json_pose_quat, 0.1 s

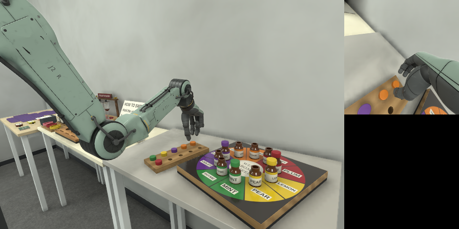R 552 401 72, 0 -1 -100, 67 75 -1, 48, tips 19 22 148, 31 90 150, 8 90 150, -13 48 80. Base. Camera 307 -401 384, 19 95 -24, 97 -22 -8
{"arm": {"position": [0.552, 0.401, 0.072], "rotation": [0.001, 0.356, 0.934, -0.005], "gripper": 0.048, "thumb": [0.019, 0.022, 0.148], "index": [0.031, 0.090, 0.150], "middle": [0.008, 0.090, 0.150], "ring": [-0.013, 0.048, 0.080]}, "base": [0.000, 0.000, 0.000]}

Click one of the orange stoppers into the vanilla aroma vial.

{"arm": {"position": [0.553, 0.401, 0.062], "rotation": [0.000, 0.357, 0.934, -0.001], "gripper": 0.049, "index": [0.031, 0.089, 0.149], "ring": [-0.014, 0.048, 0.079]}}
